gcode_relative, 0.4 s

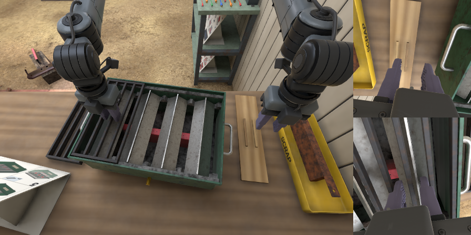R 292 -206 180, 0 0 -100, -8 -100 0, 26. L 309 241 223, 1 0 -100, -9 -100 0, 34. Base. Camera 558 24 640, -51 -6 -86, -9 100 -1

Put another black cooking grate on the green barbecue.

T1 G91 G1 X1.2 Y-13.0 Z36.5
